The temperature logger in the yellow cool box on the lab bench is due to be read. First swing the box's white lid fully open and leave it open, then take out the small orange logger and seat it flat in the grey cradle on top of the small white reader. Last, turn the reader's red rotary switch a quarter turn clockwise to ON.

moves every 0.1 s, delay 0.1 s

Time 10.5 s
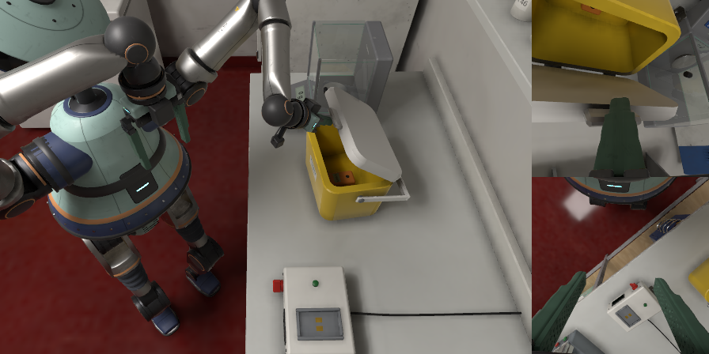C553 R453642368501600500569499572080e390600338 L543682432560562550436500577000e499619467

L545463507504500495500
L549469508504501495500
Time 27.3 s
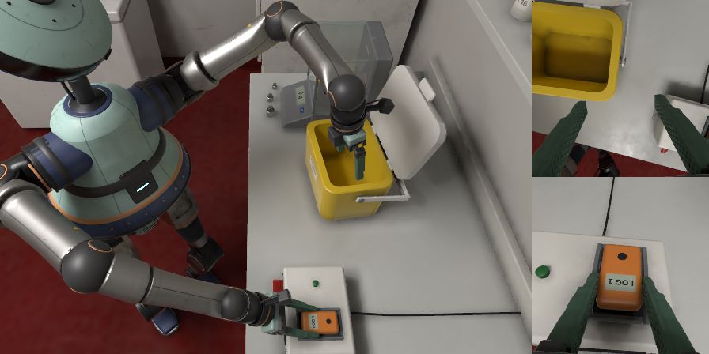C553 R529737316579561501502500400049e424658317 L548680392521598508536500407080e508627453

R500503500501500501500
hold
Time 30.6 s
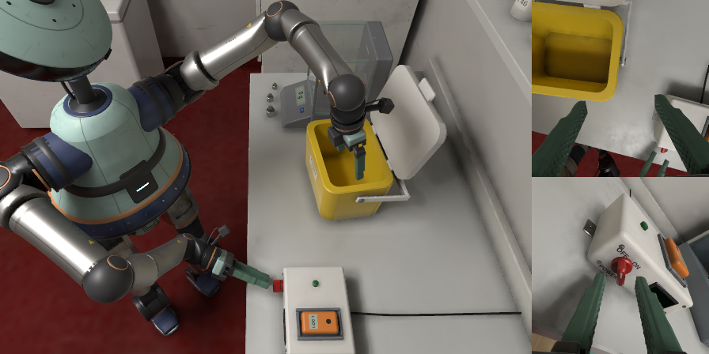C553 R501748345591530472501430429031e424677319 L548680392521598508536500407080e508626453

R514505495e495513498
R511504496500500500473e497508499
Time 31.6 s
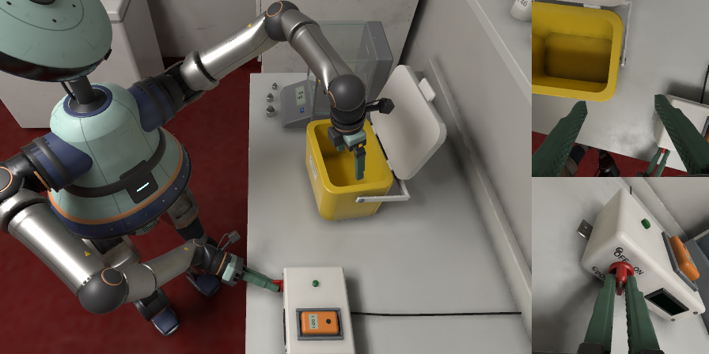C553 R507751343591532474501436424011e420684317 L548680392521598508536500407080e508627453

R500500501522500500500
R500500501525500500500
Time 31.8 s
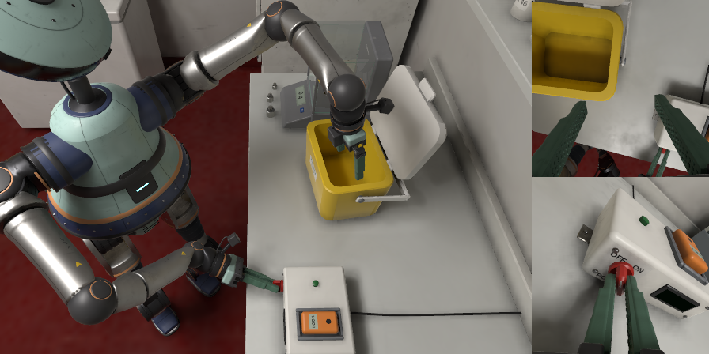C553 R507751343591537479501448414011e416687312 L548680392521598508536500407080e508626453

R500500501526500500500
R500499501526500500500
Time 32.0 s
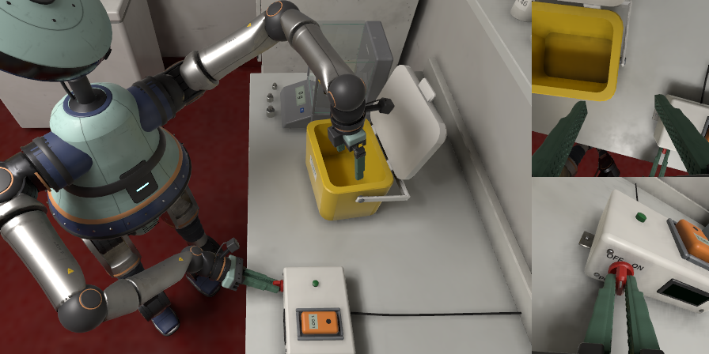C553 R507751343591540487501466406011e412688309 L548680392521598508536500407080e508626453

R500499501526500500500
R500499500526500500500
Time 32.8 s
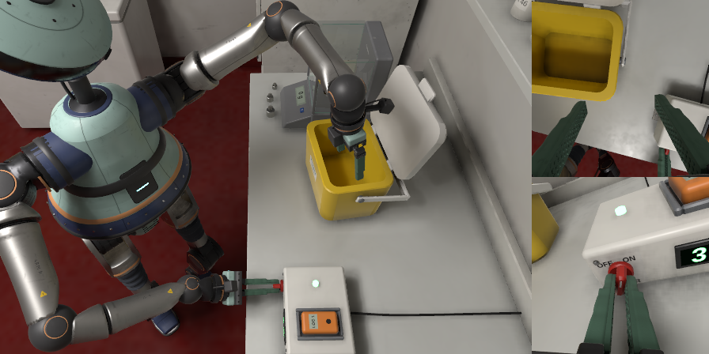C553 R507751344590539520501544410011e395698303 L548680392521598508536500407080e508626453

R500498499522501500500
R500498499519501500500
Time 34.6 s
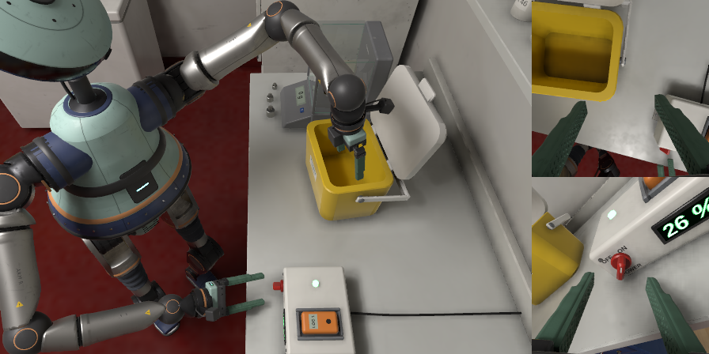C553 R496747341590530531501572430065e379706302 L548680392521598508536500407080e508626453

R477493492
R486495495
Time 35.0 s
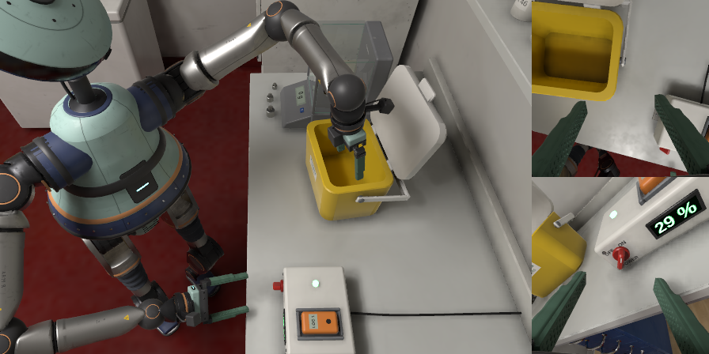C553 R487744337590530532501572430080e369703298 L548680392521598508536500407080e508626453

hold
hold
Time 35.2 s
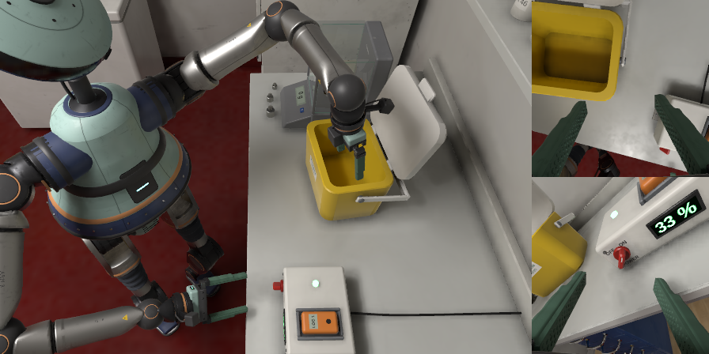C553 R487744337590530532501572430080e368702298 L548680392521598508536500407080e508626453

hold
hold
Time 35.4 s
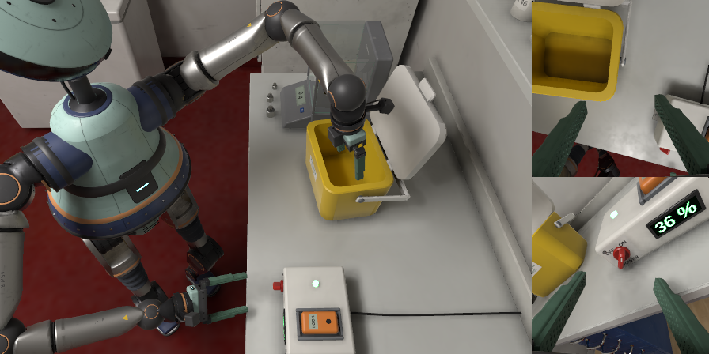C553 R487744337590530532501572430080e368702298 L548680392521598508536500407080e508626453

R500501500
hold
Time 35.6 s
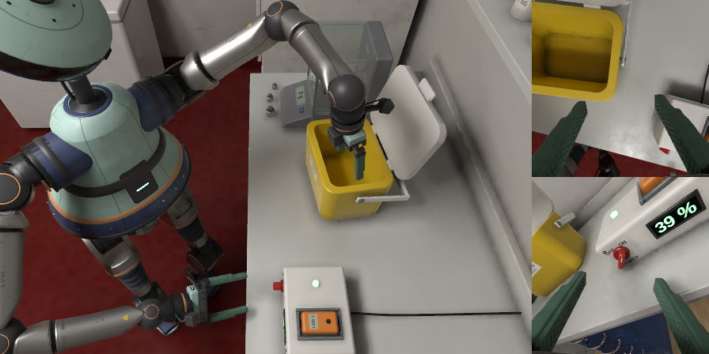C553 R487744337590530532501572430080e368702298 L548680392521598508536500407080e508626453

R500501500
hold
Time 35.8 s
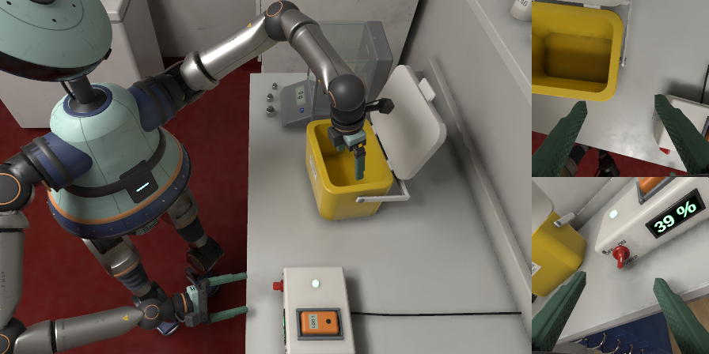C553 R487744337590530532501572430080e368703298 L548680392521598508536500407080e508626453

hold
hold
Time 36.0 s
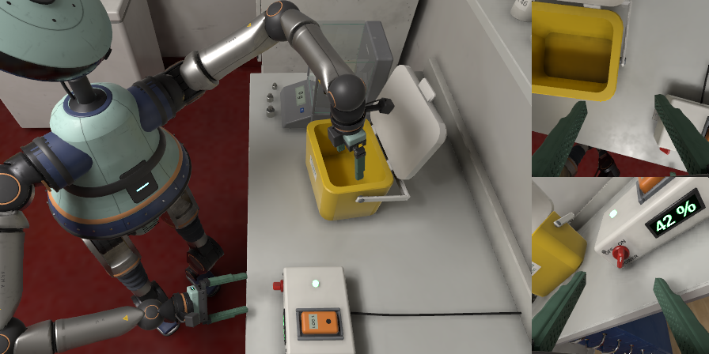C553 R487745337590530532501572430080e368703298 L548680392521598508536500407080e508626453

hold
hold
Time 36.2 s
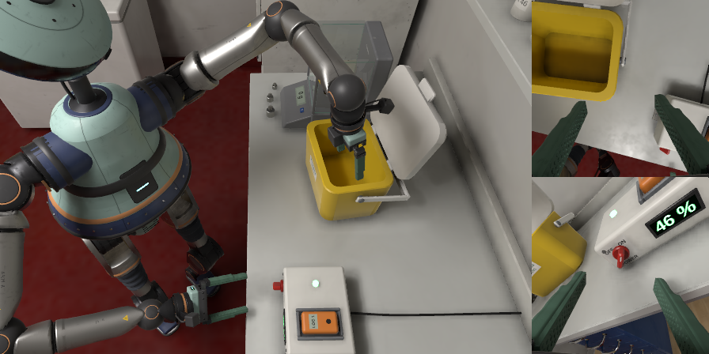C553 R487745337590530532501572430080e368703298 L548680392521598508536500407080e508626453

hold
hold
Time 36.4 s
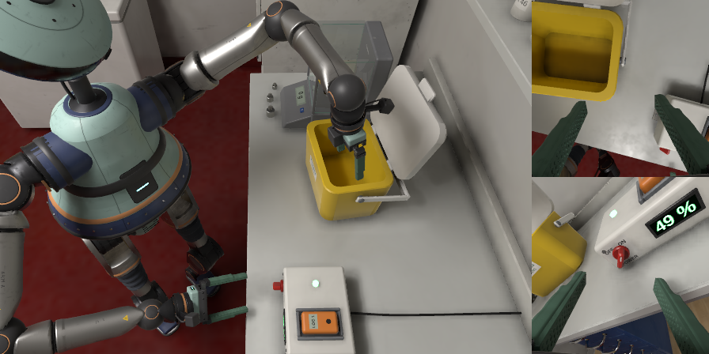C553 R487745337590530532501572430080e368703298 L548680392521598508536500407080e508626453

hold
hold
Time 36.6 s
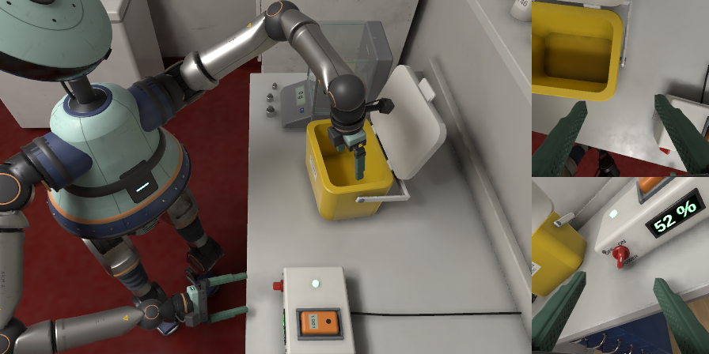C553 R487745337590530532501572430080e368703298 L548680392521598508536500407080e508626453

hold
hold
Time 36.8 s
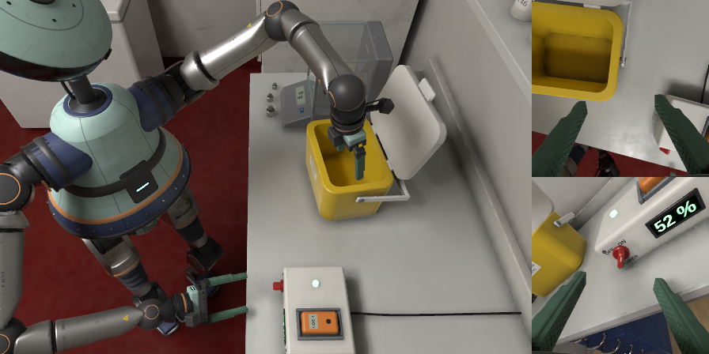C553 R487745337590530532501572430080e368703298 L548680392521598508536500407080e508626453

hold
hold
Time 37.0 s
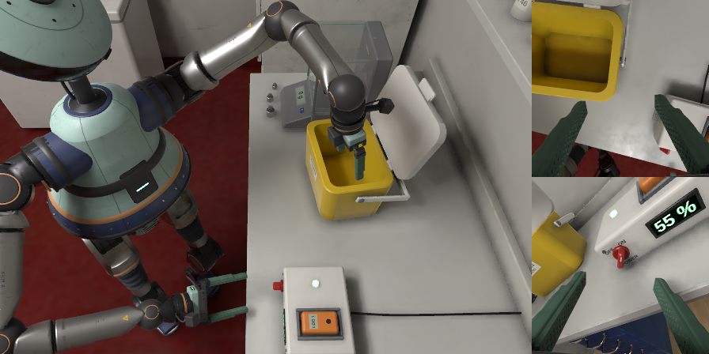C553 R487745337590530532501572430080e368703298 L548680392521598508536500407080e508626453

hold
hold
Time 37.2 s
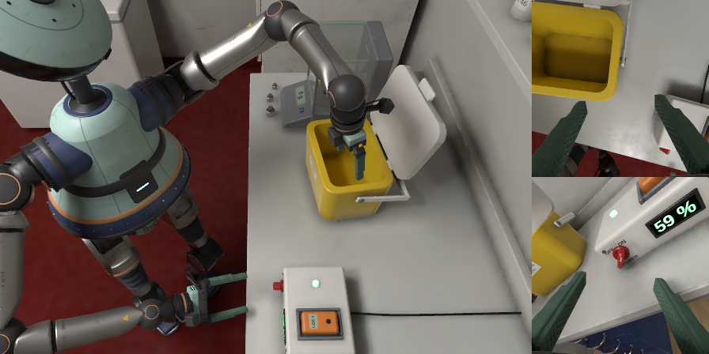C553 R487745337590530532501572430080e368703298 L548680392521598508536500407080e508626453

done
